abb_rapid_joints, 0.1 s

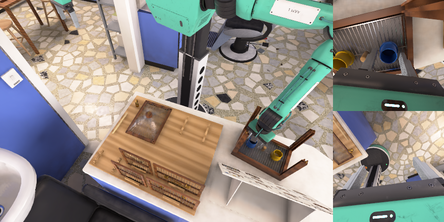R joints 105 70 -92 119 -80 98 -130, 476 -347 468, 0 0 -100, 0 -100 0, 110. L joints 60 97 -117 103 76 -33 -3, 241 627 73, 0 0 -100, -27 -96 0, 52. Torso joints 884. Base. Camera 840 585 930, -44 -39 -81, -65 76 -2
T_ROB_R: MoveAbsJ [105.0,69.5,-92.2,119.3,-79.6,97.8,-129.6], vmax, fine, tool0;
T_ROB_R: g_MoveTo 110.0;
T_ROB_L: MoveAbsJ [60.0,97.4,-117.5,103.2,76.4,-33.5,-3.4], vmax, fine, tool0;
T_ROB_L: g_MoveTo 51.6;
Set_torso [883.9];
Set_base [0.0,0.0,0.0];

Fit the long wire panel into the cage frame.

T_ROB_R: MoveAbsJ [105.0,69.6,-92.2,119.3,-79.6,97.8,-129.6], vmax, fine, tool0;
T_ROB_L: MoveAbsJ [60.9,102.4,-113.1,107.3,77.8,-38.8,-6.1], vmax, fine, tool0;
Set_base [0.1,-0.1,0.0];
